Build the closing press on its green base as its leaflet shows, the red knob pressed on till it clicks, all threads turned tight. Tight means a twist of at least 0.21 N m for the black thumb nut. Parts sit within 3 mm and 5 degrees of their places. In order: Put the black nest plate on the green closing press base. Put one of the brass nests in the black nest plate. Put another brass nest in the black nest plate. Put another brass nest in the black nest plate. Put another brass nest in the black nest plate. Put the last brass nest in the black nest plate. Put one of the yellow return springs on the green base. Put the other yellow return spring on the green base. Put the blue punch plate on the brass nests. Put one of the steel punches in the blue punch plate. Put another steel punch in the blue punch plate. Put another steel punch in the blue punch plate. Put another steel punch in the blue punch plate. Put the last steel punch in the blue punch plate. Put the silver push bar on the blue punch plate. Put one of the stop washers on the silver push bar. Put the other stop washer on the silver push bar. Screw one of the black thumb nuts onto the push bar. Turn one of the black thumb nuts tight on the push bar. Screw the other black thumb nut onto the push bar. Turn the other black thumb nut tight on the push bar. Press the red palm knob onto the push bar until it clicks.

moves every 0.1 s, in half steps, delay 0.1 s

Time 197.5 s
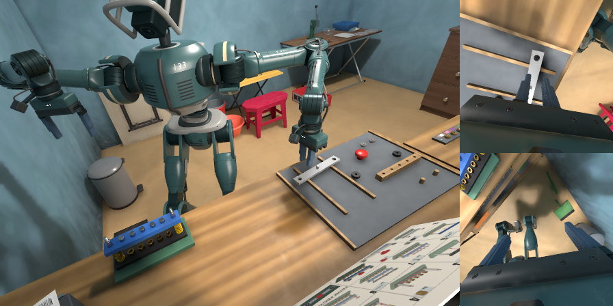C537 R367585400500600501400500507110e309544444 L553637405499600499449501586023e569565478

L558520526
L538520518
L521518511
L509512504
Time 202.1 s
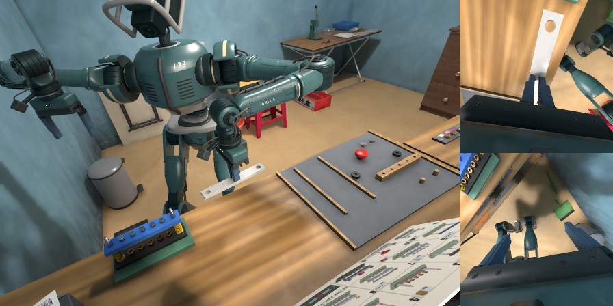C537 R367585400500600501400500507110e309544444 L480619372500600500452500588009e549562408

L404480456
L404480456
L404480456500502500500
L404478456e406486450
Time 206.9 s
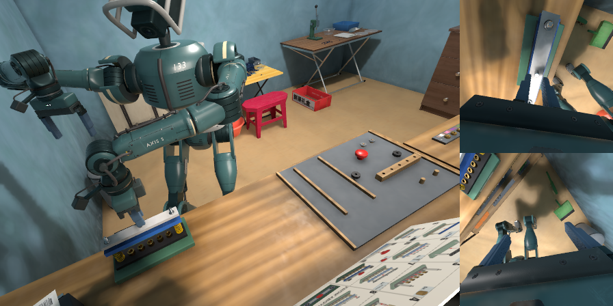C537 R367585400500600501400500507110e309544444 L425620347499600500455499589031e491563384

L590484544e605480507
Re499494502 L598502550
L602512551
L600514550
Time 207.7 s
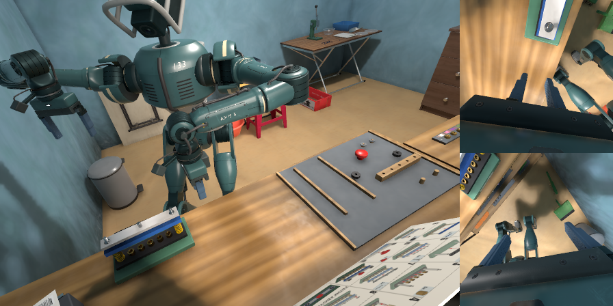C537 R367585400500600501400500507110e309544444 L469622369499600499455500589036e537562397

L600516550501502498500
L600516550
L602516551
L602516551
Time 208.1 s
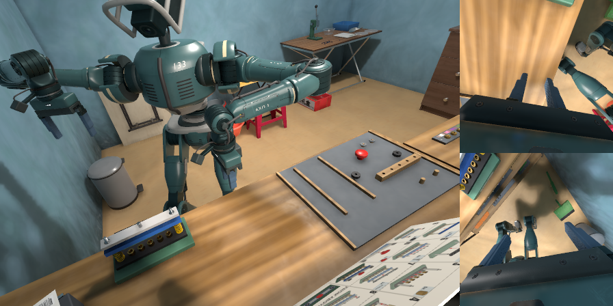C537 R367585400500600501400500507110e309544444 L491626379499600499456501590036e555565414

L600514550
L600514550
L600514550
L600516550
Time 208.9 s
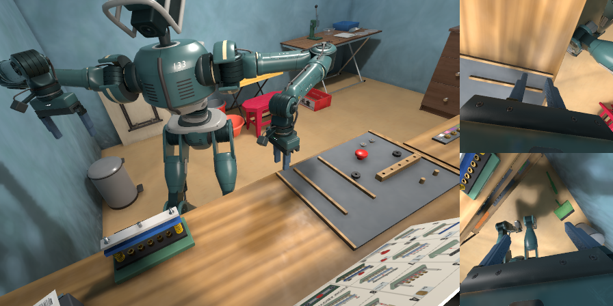C537 R367585400500600501400500507110e309544444 L532632399500600499456501590036e571566464

L598516550e489504599
L601516549e485500589
L602516551e482496579
L600514550e480494570
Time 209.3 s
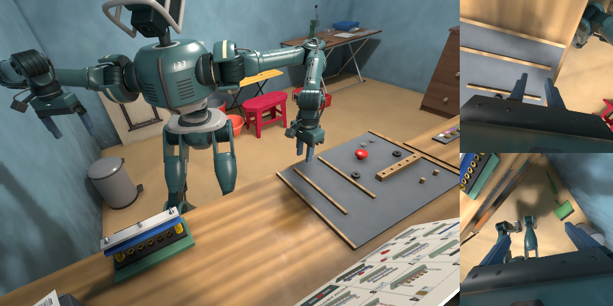C537 R367585400500600501400500507110e309544444 L553635410499600499456501590036e567566483

L600514550e480496559
L600514550e481502546
L602514551
L600514550
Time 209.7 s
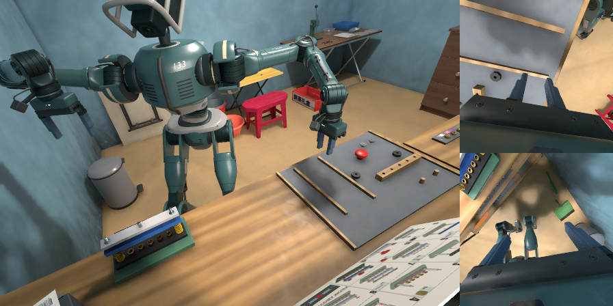C537 R367585400500600501400500507110e309543444 L575638421499600499456501590036e563566494

L598516550
L603516549e494508510
L601514549
L598514550500502500500
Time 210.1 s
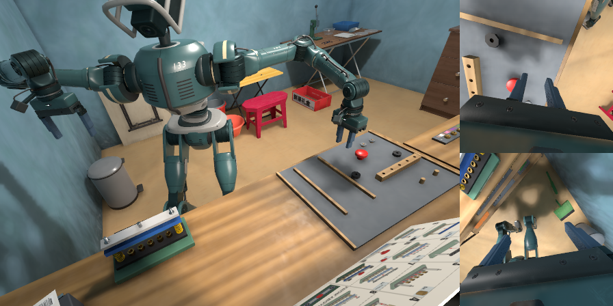C537 R367585400500600501400500507110e309544444 L596641431499600499456501590036e562567496

L598514550
L597514547
L592514545
L583514539
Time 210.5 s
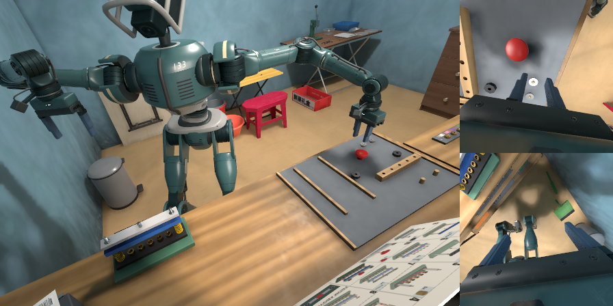C537 R367585400500600501400500507110e309544444 L617644442499600499456501590036e564568492

L569514533
L553516524
L533518514
L518516508
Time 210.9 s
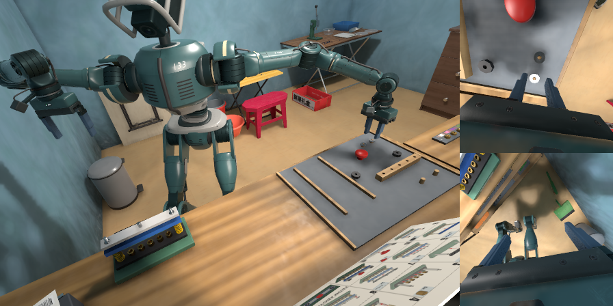C537 R367585400500600501400500507110e309544444 L629648448499600499457501590036e567571485

L507510503
hold
hold
hold
hold
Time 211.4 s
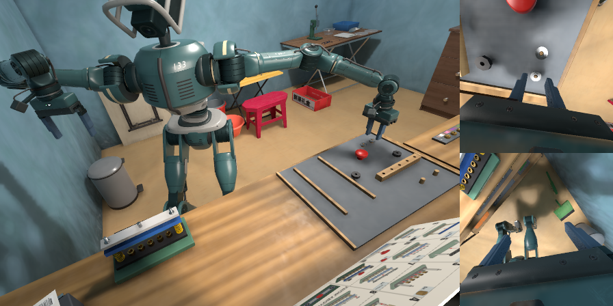C537 R367585400500600501400500507110e309544444 L629649448500600499457501590036e567572484

L501512498
L501522498
L502524496
L501520498499500497500
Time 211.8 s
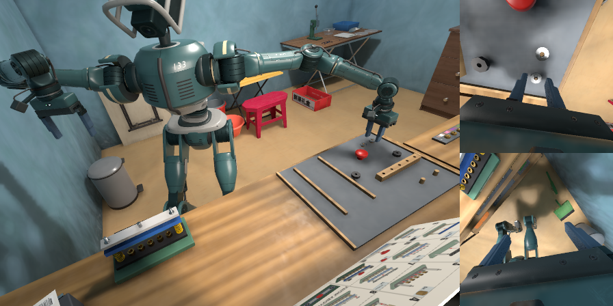C537 R368585400500600501400500507110e309544444 L630653447500600499456501590036e567573482

L501512498
hold
hold
L500500500500500500478
hold
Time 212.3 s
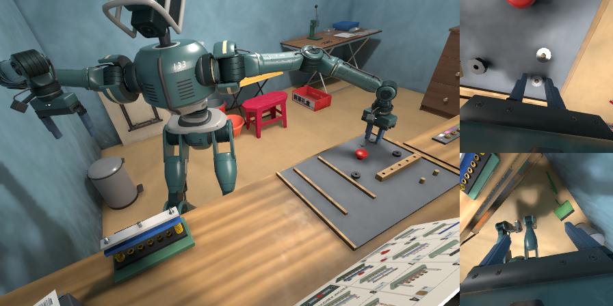C537 R367585400500600501400500507110e309544444 L630654447501600498456502590036e567574482

hold
hold
hold
hold
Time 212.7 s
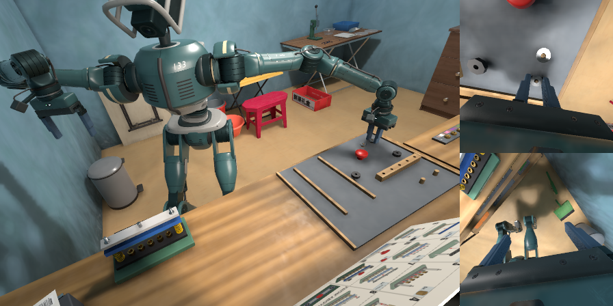C537 R367585400500600501400500507110e309544444 L630654447501600498456502590023e567574482

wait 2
L500488500
L498476499
L491464496
L480458492
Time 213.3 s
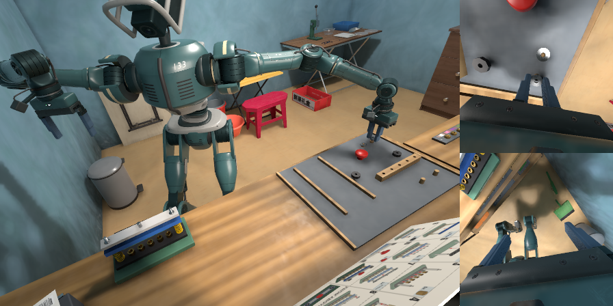C537 R367585400500600501400500507110e309544444 L629650447501600498456502590023e567572485

L455454477e488482538
L430456464e487484542
L414466456e486484538
L407476453e487488531
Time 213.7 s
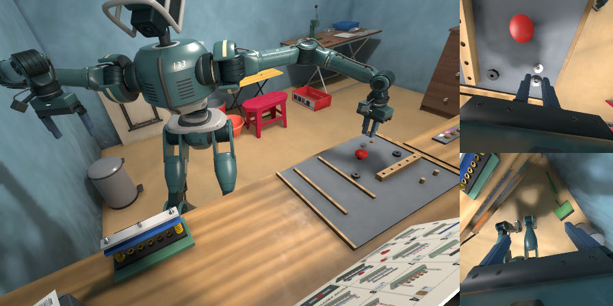C537 R367585400500600501400500507110e309543444 L613640439502600499457502590023e564568493

L403482451501498503500
L402486450
L400488450
L400490450499500502500
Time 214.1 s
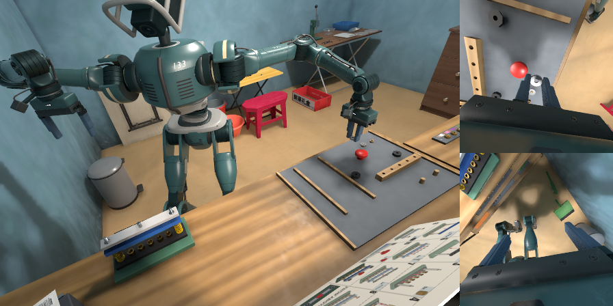C537 R367585400500600501400500507110e309543444 L593637429501600499456501590023e562565496

L403490451e505504493
L402490450
L402488450
L402488450
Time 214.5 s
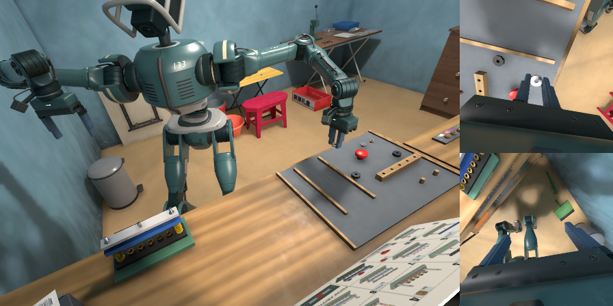C537 R367585400500600501400500507110e309543444 L574635420501600499456501590023e564565493

L402488449
L402490450e521508450
L402490450e519510439
L403488451e518506430
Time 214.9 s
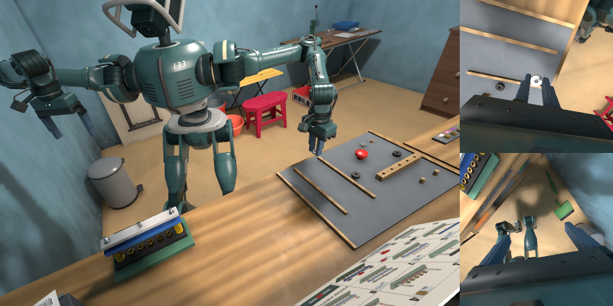C537 R367585400500600501400500507110e309543444 L553632409501600499456501590023e568566482

L404488449e517504418
L402488449
L402488450
L402488450
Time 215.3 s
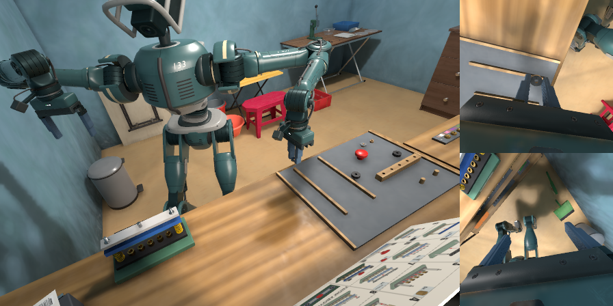C537 R367585400500600501400500507110e309543444 L530629397500600499456501590023e571566463

L403490451500498500500
L402488450
L403488451
L403488451
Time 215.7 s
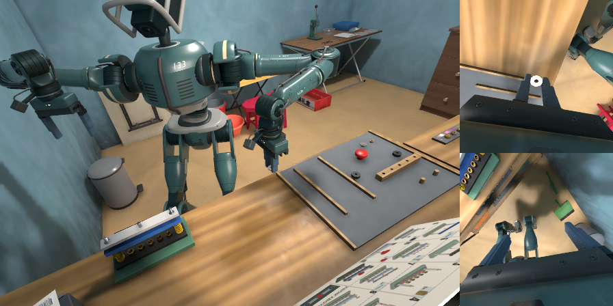C537 R367585400500600501400500507110e309543444 L509627387500600500455501589023e567566438

L403488451e455494390
L402488450e444492394
L404488449e437492402
L402490450e431492411
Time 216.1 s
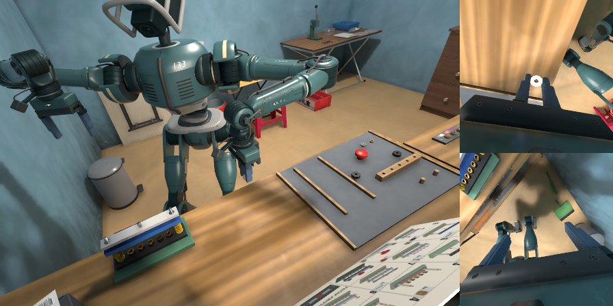C537 R367585400500600501400500507110e309543444 L491625377500600500455500589023e555565415

L402488450
L402488450
L404488449
L403490451
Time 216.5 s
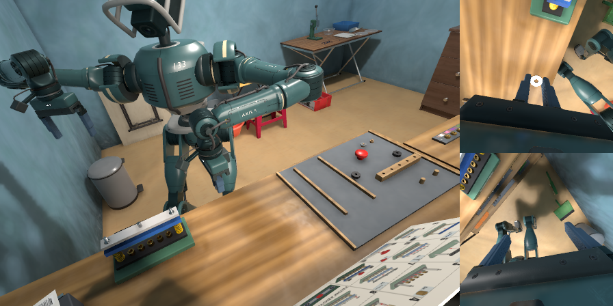C537 R367585400500600501400500507110e309543444 L470622367500600500455500589023e538564398

L403488451497500501500
L402488450e403492453
L403488451e401490461
L402488449e396494468
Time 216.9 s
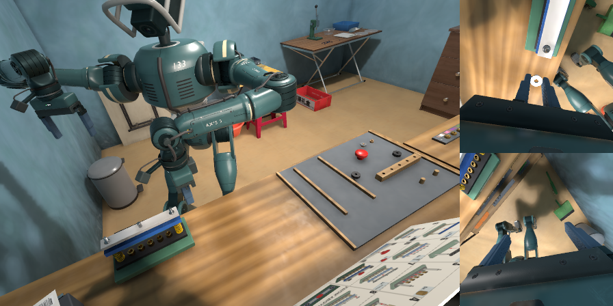C537 R368585400500600501400500507110e309543444 L448620357500600500455500589023e517563388

L404488449e393498475
L404488449e390492484
L409488453
L420490458
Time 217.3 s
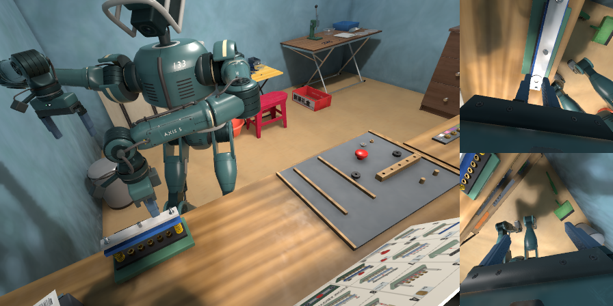C537 R367585400500600501400500507110e309544444 L428618346500600500455500589023e494562384

L431488463
L444492468
L460494477498498499500
L473498482
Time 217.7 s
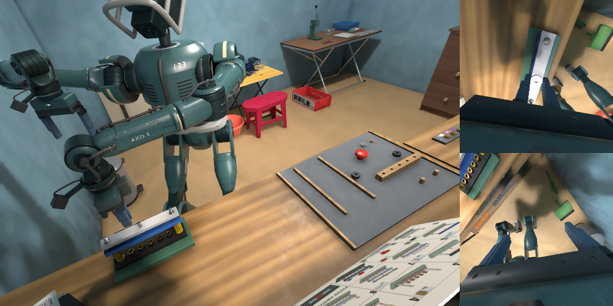C537 R367585400500600501400500507110e309544444 L415616340500600500454500589023e475562386

L487498490
hold
hold
hold
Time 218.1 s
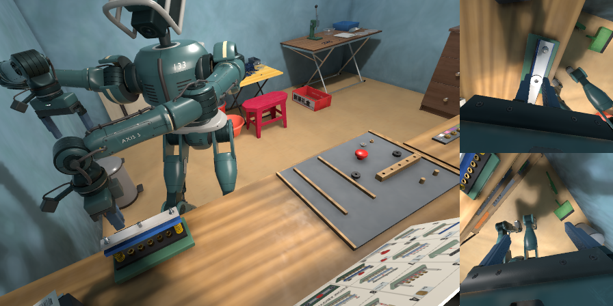C537 R367585400500600501400500507110e309544444 L414616339500600499454500589023e472562387

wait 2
B501498500
B505491499
B509483498
B512476497
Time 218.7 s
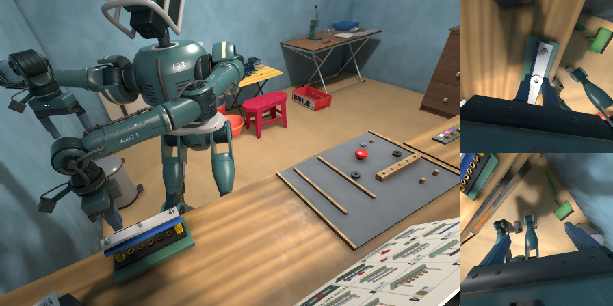C537 R364585399500600501400500507110e305544443 L410615337500600499454500589023e469562385

L498502499 B513474497
B511478497
B507486498
hold
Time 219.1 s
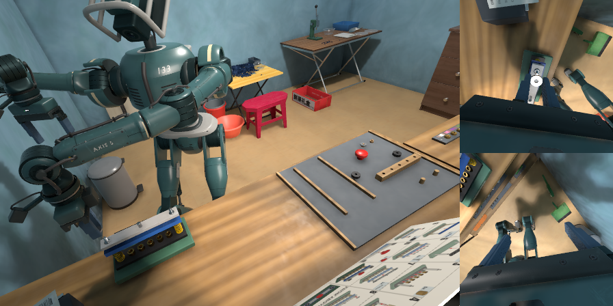C537 R353585395500600501400500508110e295544440 L399616333500600500455500589023e458562381

hold
hold
hold
hold
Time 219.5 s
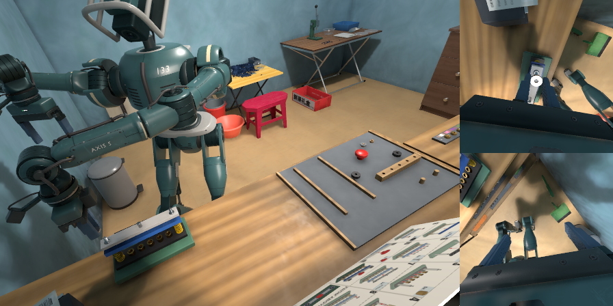C537 R354585396500600501400500508110e295544440 L399616334500600500455500589023e458562381

hold
L493510497
L484520496
L486524496
L494520498
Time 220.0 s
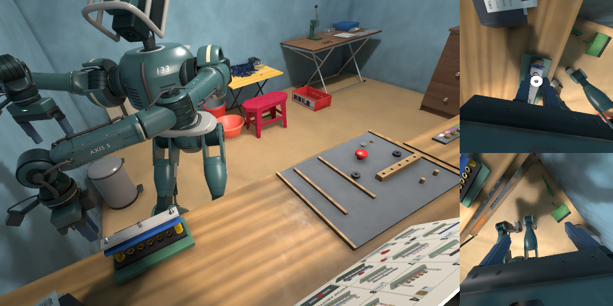C537 R354585396500600501400500508110e295544440 L397619333500600500455500589023e455564382

L498512499
hold
hold
hold
hold
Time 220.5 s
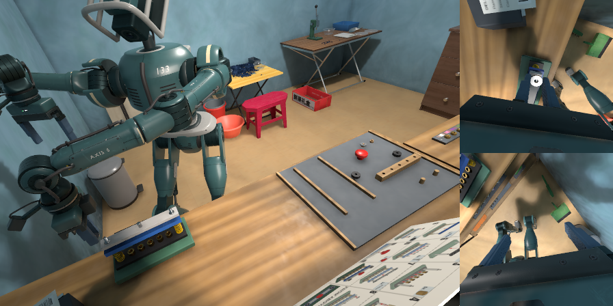C537 R354585396500600501400500508110e295544440 L397620333500600500455500589023e454565382

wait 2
L502500501
L506502502
L509504504
L510506506
L511506505
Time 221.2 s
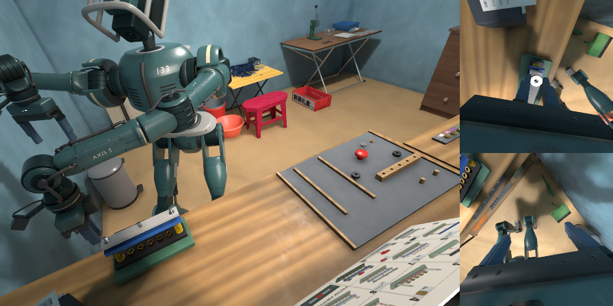C537 R354585396500600501400500508110e295544440 L399621334500600499455501589023e458566381

L509504504
L509506504
L507508505501502503500
L506510502
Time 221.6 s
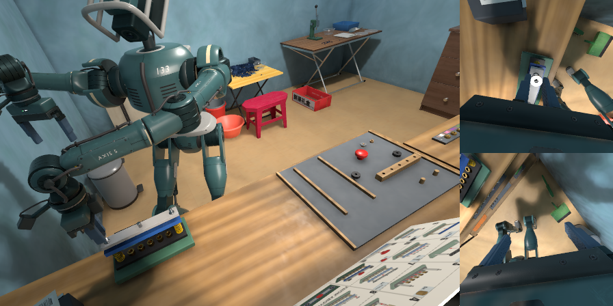C537 R354585396500600501400500508110e295544440 L400622335499600500455500590023e461566380

L504510502500500500500
L500510500
L498510499
L500510500
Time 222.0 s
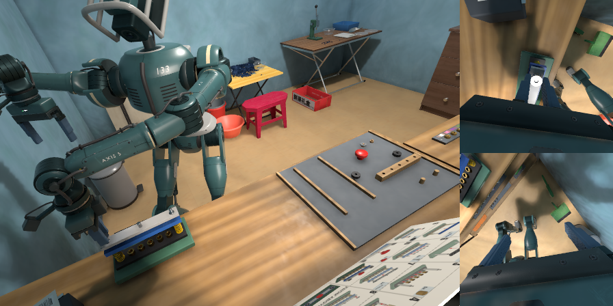C537 R354585396500600501400500508110e295544440 L401625335499600500455500590023e461567380

L500512500
L500512500
L499512502
L500508500500500500510
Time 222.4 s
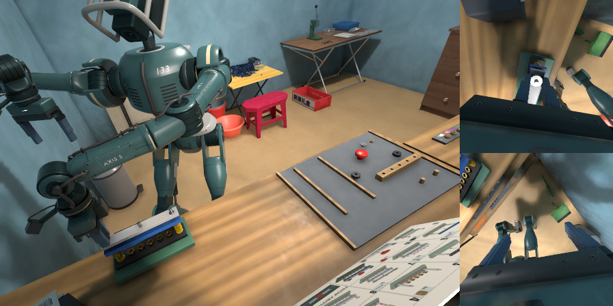C537 R354585396500600501400500508110e295544440 L401627335499600500455500590023e461569380

L500504500500500500509
hold
hold
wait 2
L502480501
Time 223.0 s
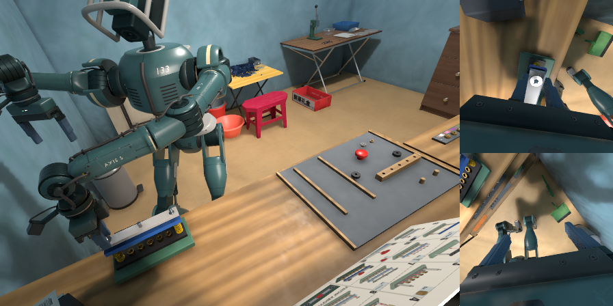C537 R354585396500600501400500508110e295544440 L401628335499600500455500590032e461569380

L507458503500500500504
L531446515
L558448528e585462488
L583466539e612472490
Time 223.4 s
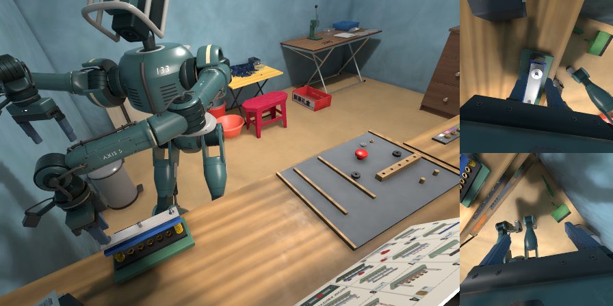C537 R354585396500600501400500508110e295544440 L405619337499600499456500590036e471563378

L597488547
L602504551
L604514552
L602516551
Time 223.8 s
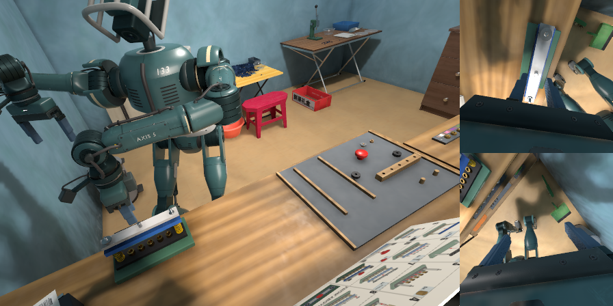C537 R354585395500600501400500508110e295544440 L425617347499600498456501590036e497563380

L600516550e605504533
L604518552e602504540
L602518551e600504550
L602518551
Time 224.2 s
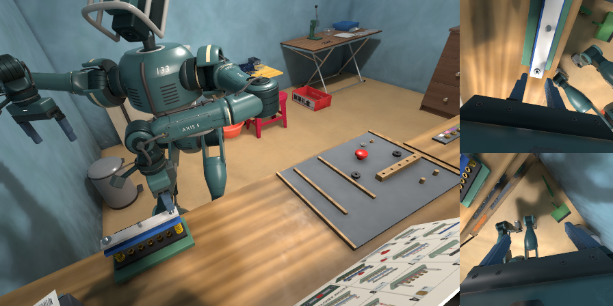C537 R354585396500600501400500508110e295544440 L449620359499600498455501590036e519564389

L602516551
L600512550
L600516550
L600516550e578502589
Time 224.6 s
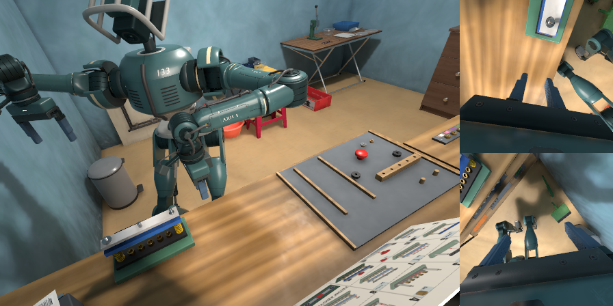C537 R354585395500600501400500508110e296545440 L471624369499600498456501590036e538566404

L600514550
L602514551502500501500
L601516549
L601516549
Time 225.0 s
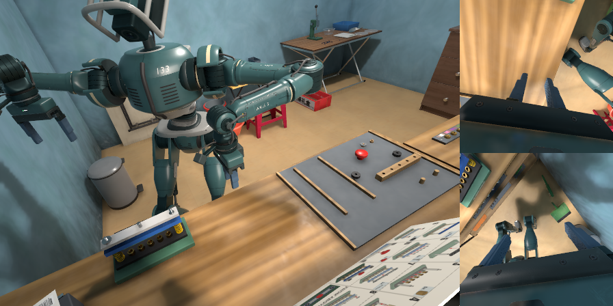C537 R354585396500600501400500508110e295544440 L492627380499600499456501590036e552567427

L600514550
L600514550
L598514550
L598514550
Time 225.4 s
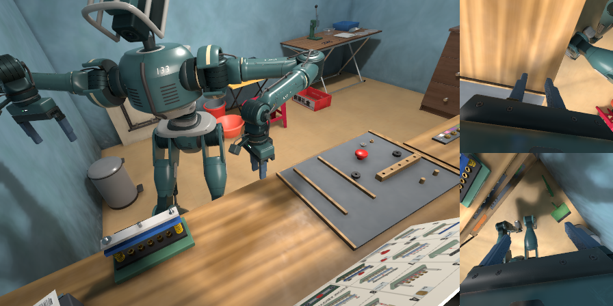C537 R354585396500600501400500508110e295544440 L511630389499600499456501590036e557567453

L598514550e498496603
L601516549e491500596
L603516549e485500587
L600514550500502500500e482496575
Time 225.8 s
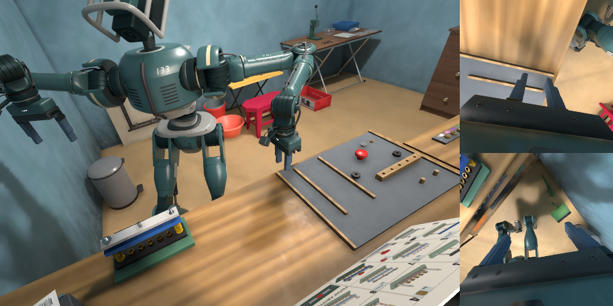C537 R354585396500600501400500508110e295544440 L535633401499600499456501590036e555566473

L600514550e480496568
L598516550e481498555
L600516550e483496541
L601514549501500498500e487496531
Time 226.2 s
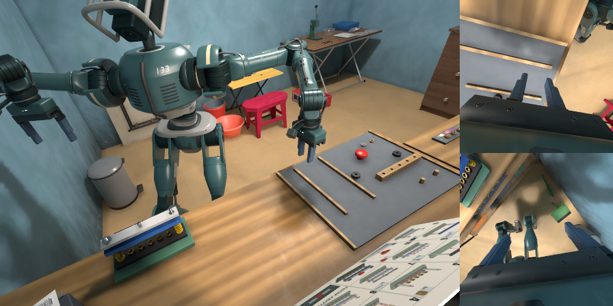C537 R354585396500600501400500508110e295544440 L557636411499600499456501590036e551565486

L602514551e488502528
L598514550
L599514548
L601514549
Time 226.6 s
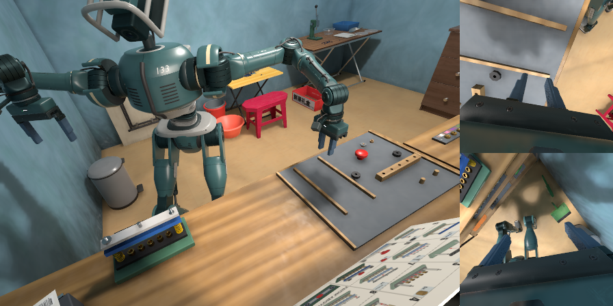C537 R354585396500600501400500508110e295544440 L578639422499600499456501590036e550565490

L600516550
L600516550e504516486
L599514548
L594514545
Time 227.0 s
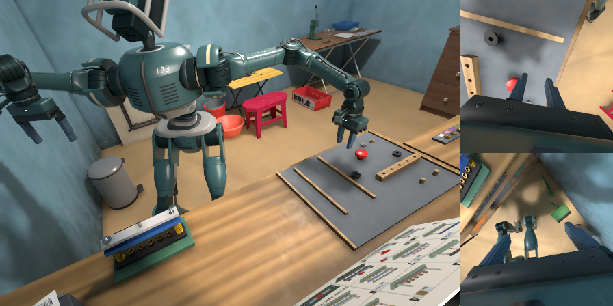C537 R354585396500600501400500508110e295544440 L600643433499600499456501590036e551568487

L587514541
L572514534
L558514526
L539516516
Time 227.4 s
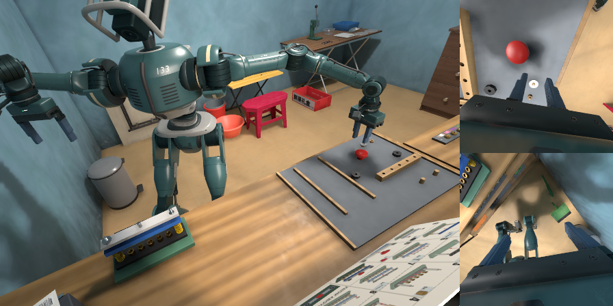C537 R354585396500600501400500508110e295544440 L614645440499600498456501590036e554571479

L522518509
L509512504
hold
hold
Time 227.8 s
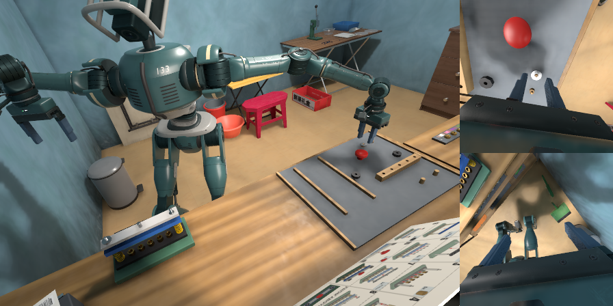C537 R354585396500600501400500508110e295544440 L619648442500600499456501590036e554572476

hold
hold
L500514500
L500528500
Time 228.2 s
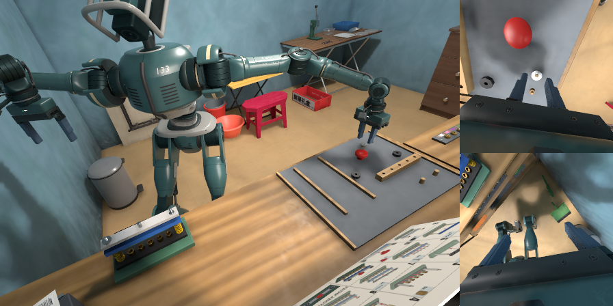C537 R354585396500600501400500508110e295544440 L618650442500600499456501590036e555572476

L501530498
L500522500
L500512500
hold
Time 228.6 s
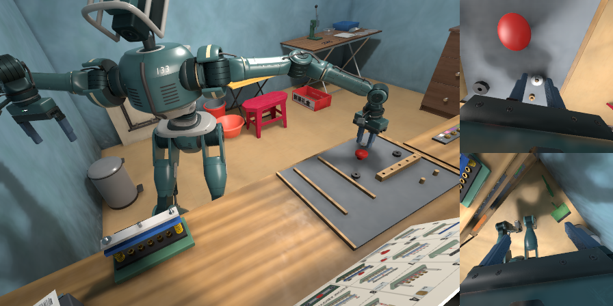C537 R354585396500600501400500508110e295544440 L618654442500600499456501590036e555574474

hold
L500500500500500500478
hold
hold
hold
